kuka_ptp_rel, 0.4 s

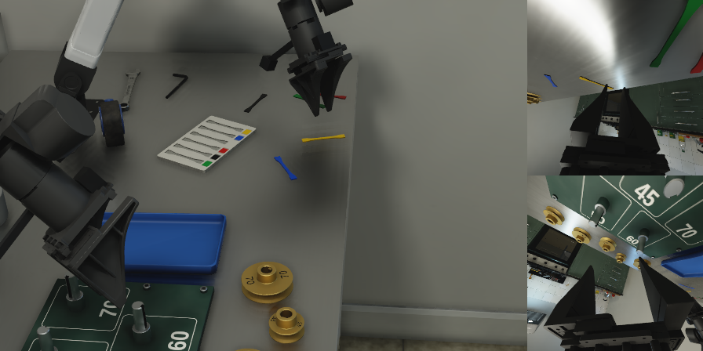R joints 10 -35 136 40 94 -36, 310 -295 125, 63 4 -77, -55 73 -41, 75. L joints -11 29 91 39 60 -54, 512 333 30, 39 -44 -81, 75 66 1, 25. Camera 607 -1020 762, -13 83 -54, 99 12 -4

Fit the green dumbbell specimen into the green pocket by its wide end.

L: PTP_REL {A1 -0.13, A2 0.94, A3 0.32, A4 -0.78, A5 -0.02, A6 -0.12}
